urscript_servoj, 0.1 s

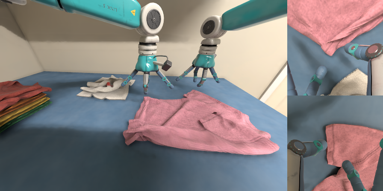R joints 84 35 -91 52 101 -74 -145, 604 -230 67, 0 0 -100, -100 6 0, 36, tips 0 -25 123, 93 0 112, 0 25 123, -93 0 111. L joints 89 17 -85 63 -87 78 -120, 508 10 77, -1 0 -100, -100 7 1, 41, tips 0 27 123, 96 0 108, 0 -27 124, -96 0 109. Torso joints 438. Base. Head 3 32. Camera 167 5 253, 85 4 -52, 5 -100 0
servoj([1.4732, 0.6123, -1.5925, 0.8996, 1.7708, -1.2845, -2.5289]) # right
rq_move(182) # right
set_thumb([0.000, -0.025, 0.123]) # right
set_index([0.093, 0.000, 0.112]) # right
set_middle([0.000, 0.025, 0.123]) # right
set_ring([-0.093, 0.000, 0.111]) # right
servoj([1.5468, 0.2916, -1.4890, 1.1073, -1.5123, 1.3574, -2.1011]) # left
rq_move(172) # left
set_thumb([0.000, 0.027, 0.123]) # left
set_index([0.096, 0.000, 0.108]) # left
set_middle([0.000, -0.027, 0.124]) # left
set_ring([-0.096, 0.000, 0.109]) # left
set_torso([0.438])
set_base([0.000, 0.000, 0.0000])
set_head([0.0497, 0.5513])

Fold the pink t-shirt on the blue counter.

servoj([1.4550, 0.5826, -1.5869, 0.8292, 1.7700, -1.2821, -2.5720]) # right
rq_move(185) # right
set_index([0.096, 0.000, 0.108]) # right
set_middle([0.000, 0.024, 0.123]) # right
set_ring([-0.096, 0.000, 0.108]) # right
servoj([1.5343, 0.2287, -1.4983, 1.0211, -1.5245, 1.3397, -2.1262]) # left
rq_move(165) # left
set_thumb([0.000, 0.029, 0.123]) # left
set_index([0.096, 0.000, 0.109]) # left
set_middle([0.000, -0.029, 0.123]) # left
set_ring([-0.097, 0.000, 0.108]) # left
set_head([0.0476, 0.5514])
